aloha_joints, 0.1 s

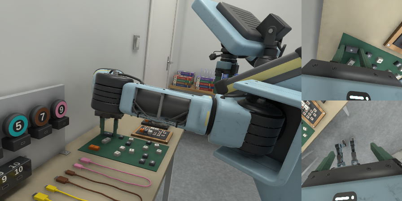R joints 152 43 -81 129 -55 98 -90, 331 -156 233, 0 0 -100, 0 -100 0, 110. L joints 127 31 -102 74 -84 82 -12, 625 220 18, 0 0 -100, -80 -59 0, 43. Torso joints 318. Base. Camera -35 717 398, 64 -72 -27, -73 -68 10
[2.223, 0.549, -1.777, 1.291, -1.461, 1.430, -0.207, 0.39, 2.658, 0.751, -1.416, 2.248, -0.957, 1.709, -1.571, 1.00, 0.318, 0.000, 0.000, 0.000]

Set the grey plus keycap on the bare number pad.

[2.223, 0.549, -1.778, 1.290, -1.461, 1.430, -0.207, 0.00, 2.658, 0.752, -1.416, 2.248, -0.957, 1.709, -1.571, 1.00, 0.318, 0.000, 0.000, 0.000]
